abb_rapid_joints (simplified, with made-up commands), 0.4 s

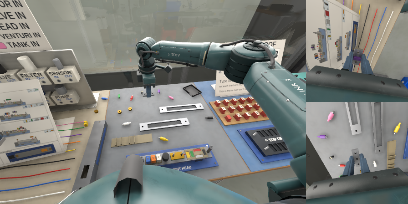R joints 93 14 -97 69 -86 85 -36, 544 -51 926, 1 -1 -100, -100 -1 -1, 17. L joints 67 91 -62 114 92 -95 -68, 346 444 963, -1 0 -100, -100 0 1, 23. Torso joints 370. Base. Head -8 45. Camera 110 -11 1300, 70 -10 -71, -14 -99 0
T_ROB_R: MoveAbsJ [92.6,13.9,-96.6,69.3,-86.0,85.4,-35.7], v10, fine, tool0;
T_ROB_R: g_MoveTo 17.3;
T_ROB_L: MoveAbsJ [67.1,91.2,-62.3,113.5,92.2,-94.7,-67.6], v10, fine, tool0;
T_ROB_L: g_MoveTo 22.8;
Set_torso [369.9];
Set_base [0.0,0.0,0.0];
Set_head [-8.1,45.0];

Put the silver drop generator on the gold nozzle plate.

T_ROB_R: MoveAbsJ [92.7,14.2,-96.5,69.9,-86.0,85.4,-35.4], v100, fine, tool0;
T_ROB_R: g_MoveTo 0.0;
T_ROB_L: MoveAbsJ [67.1,91.5,-62.3,113.9,92.4,-94.6,-67.4], v100, fine, tool0;
T_ROB_L: g_MoveTo 0.2;
Set_base [-31.0,-20.5,-0.1];
